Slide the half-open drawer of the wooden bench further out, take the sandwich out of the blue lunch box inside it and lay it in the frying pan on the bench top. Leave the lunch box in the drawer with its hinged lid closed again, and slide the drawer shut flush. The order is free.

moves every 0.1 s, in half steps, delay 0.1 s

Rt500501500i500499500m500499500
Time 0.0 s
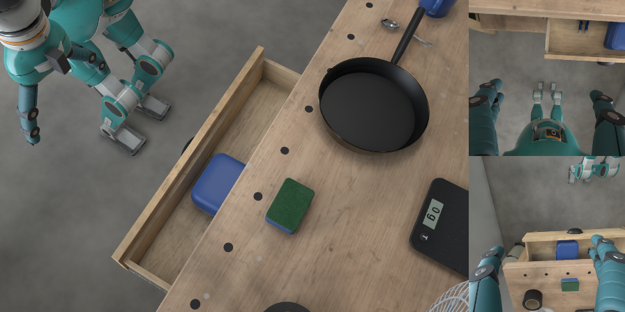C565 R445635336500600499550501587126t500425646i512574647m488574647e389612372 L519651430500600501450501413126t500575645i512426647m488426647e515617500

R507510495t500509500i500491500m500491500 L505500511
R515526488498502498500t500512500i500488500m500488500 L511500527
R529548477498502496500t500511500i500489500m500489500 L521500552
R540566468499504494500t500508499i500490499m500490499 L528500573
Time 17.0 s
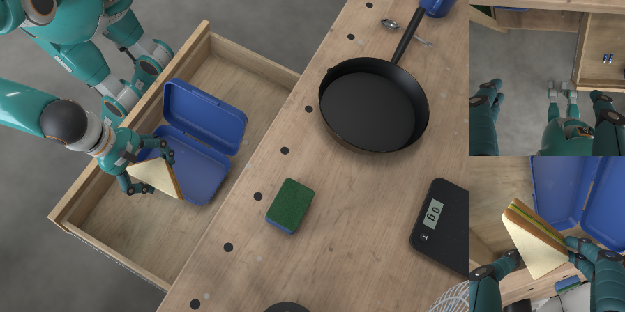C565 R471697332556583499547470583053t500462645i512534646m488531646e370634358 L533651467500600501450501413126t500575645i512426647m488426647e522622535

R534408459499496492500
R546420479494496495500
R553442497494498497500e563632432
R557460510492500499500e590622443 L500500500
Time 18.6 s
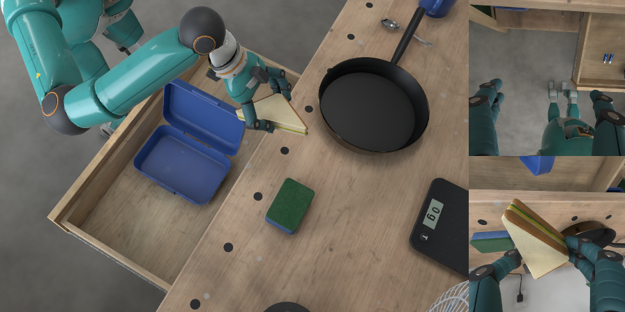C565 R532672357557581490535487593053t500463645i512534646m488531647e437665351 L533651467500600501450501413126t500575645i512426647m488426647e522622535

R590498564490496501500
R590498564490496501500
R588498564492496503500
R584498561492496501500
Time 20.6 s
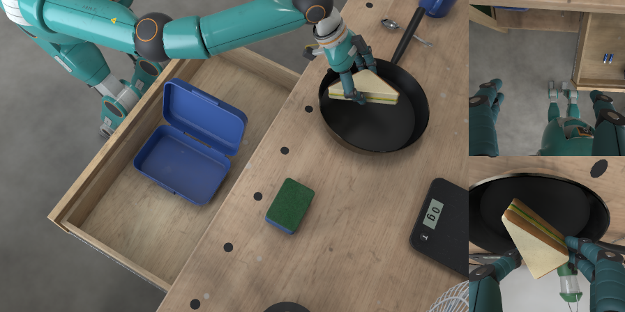C565 R579683377561577481530500595052t500463645i512534646m488531647e471660388 L533651467500600501450501413126t500575645i512426647m488426647e522622535

R506532499
R502522498
R502520500
R502516498
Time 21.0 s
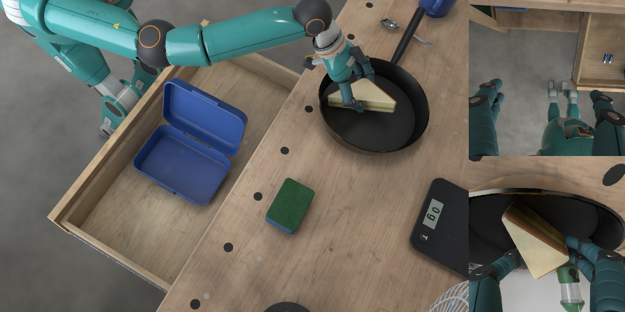C565 R580690377562577481530500596052t500463645i512534646m488531647e472664387 L533651467500600501450501413126t500575645i512426647m488426647e522622535

R502516500
R502512500
hold
R500502500
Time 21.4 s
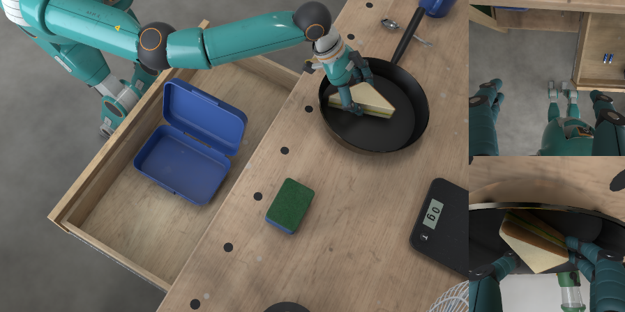C565 R580693377561577481530500596052t500463645i512534646m488531647e472666387 L533651467500600501450501413126t500575645i512426647m488426647e522622535

hold
Rt500507499
Rt500503500i500497500m500498500
Rt500499500i500501500m500501500
R500502500t500498500i500502500m500502500
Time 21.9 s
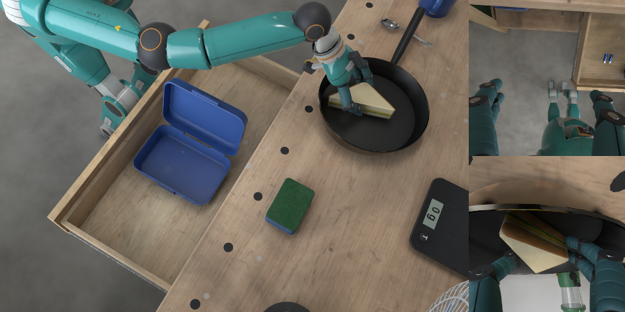C565 R580693377561577481530500596053t500463645i512534646m488531647e472666387 L533651467500600501450501413126t500575645i512426647m488426647e522622535

Rt500497500i500503500m500503500
Rt500497500i500504500m500504500
Rt500492500i500509500m500512500
Rt500485500i500516500m500518499
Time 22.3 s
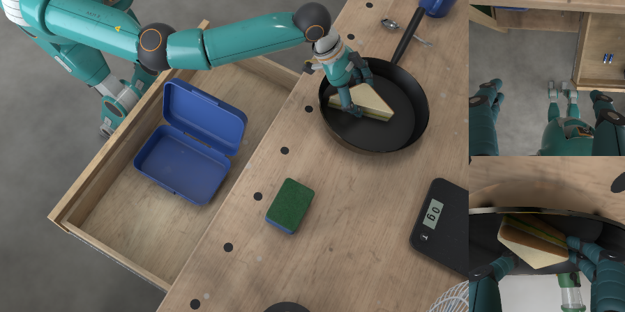C565 R580693377562577481530500596059t500459645i512537646m488534647e472666387 L533651467500600501450501413126t500575645i512426647m488426647e522622535

Rt500488500i500513500
Rt500494500
hold
hold
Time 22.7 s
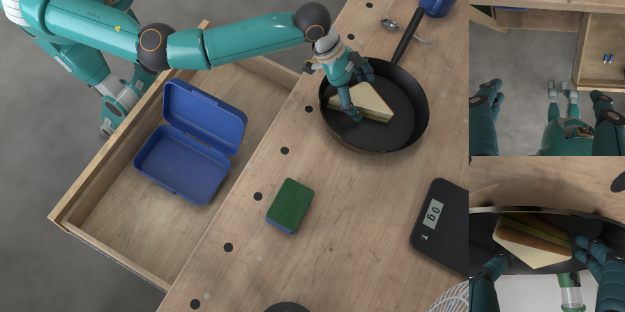C565 R580693377562577481530500596087t500447646i512551646m488551647e472666387 L533651467500600501450501413126t500575645i512426647m488426647e522622535

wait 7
R500502500
hold
R494490501
R486470503
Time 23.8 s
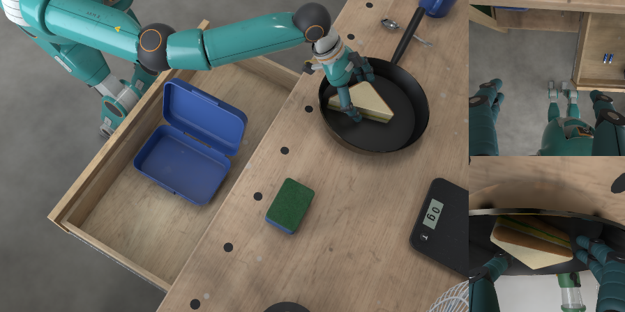C565 R580693377562577481530500596087t500447646i512552646m488552646e472666387 L533651467500600501450501413126t500575645i512426647m488426647e522622535

R473448505
R463432510
R451430511
R439438510500502502500
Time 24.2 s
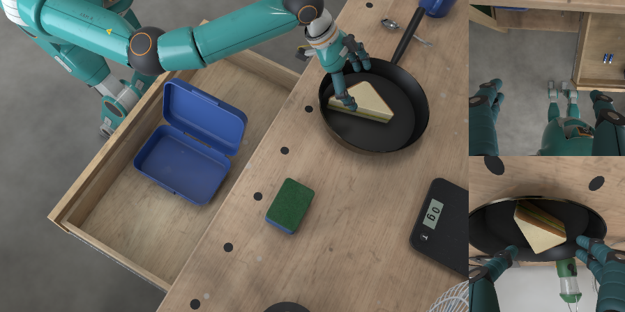C565 R574681379562576481530500595087t500447646i512552646m488552646e469663382 L533651467500600501450501413126t500575645i512426647m488426647e522622535

R421456504501506508500
R405474500503508512500
R396490497503510514500
R394498497502510516500
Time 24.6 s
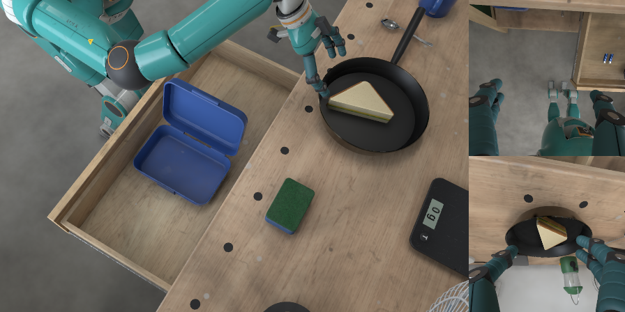C565 R556673380557580479534501594087t500447646i512552646m488552646e461660371 L533651467500600501450501413126t500575645i512426647m488426647e522622535

R392502497502510518500
R394500497502510516500e448488456
R394500497502510516500e438468455 Le498496502
R392502497504510517500e430454458
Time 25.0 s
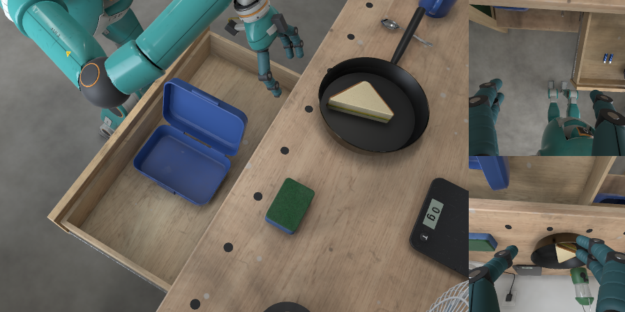C565 R533673379547585476540503591087t500447646i512552646m488552646e451660361 L533651467500600501450501413126t500575645i512426647m488426647e522622535

R392508497504510519500e427452464
R396512495504508517500e427454470
R400520495502508516500e428464474
R404526498502510516500e436480477
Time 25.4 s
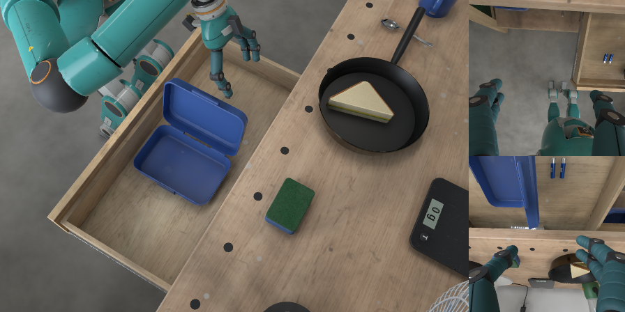C565 R509675378535590475546507589087t500447646i512552646m488552646e435650353 L533651467500600501450501413126t500575645i512426647m488426647e522622535

R422526498505508515500e452494483
R446520498503506510500
R470512499
R488504499
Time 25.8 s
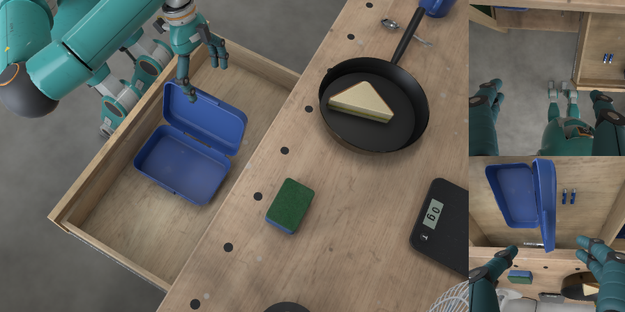C565 R494680378526593474550510586087t500447646i512552646m488552646e424648349 L533652467500600501450501413126t500575645i512426647m488426647e522622535

hold
hold
R502502500
R502518502
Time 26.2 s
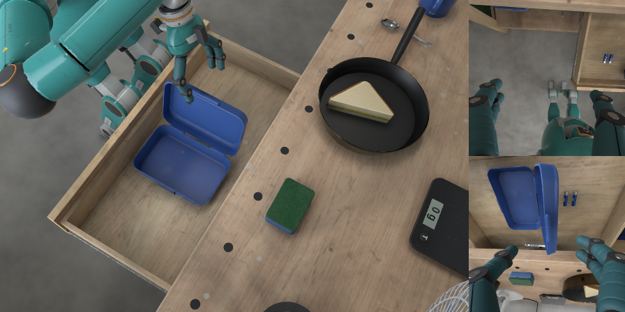C565 R493680377526593475550510586087t500447646i512552646m488552646e423648348 L533651467500600501450501413126t500575645i512426647m488426647e522622535

R502540500502500502500
R502564500
R500576496502500500500
R490566483509500495500
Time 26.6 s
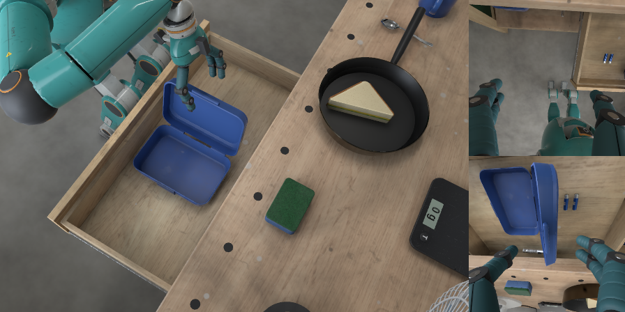C565 R494690378525594475550509586087t500447646i512552646m488552646e423651347 L533651467500600501450501413126t500575645i512426647m488426647e522622535

R479546466517500492500
R473524453526500487500
R471510451530500483500
R471504453532500481500
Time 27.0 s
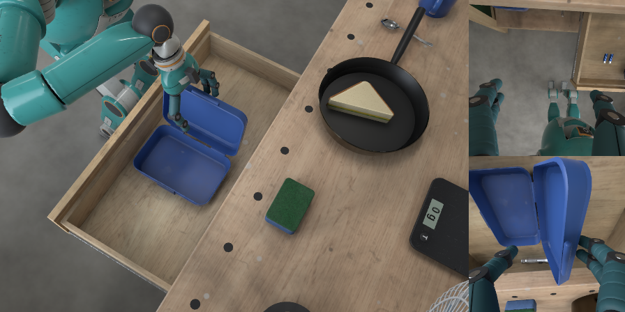C565 R490699370532594489550493586088t500447646i512552646m488552646e409656343 L533651467500600501450501413126t500575645i512426647m488426647e522622535

R473506455532500481500
R473510455532500481500
R473512453532498481500
R471522451532498481500
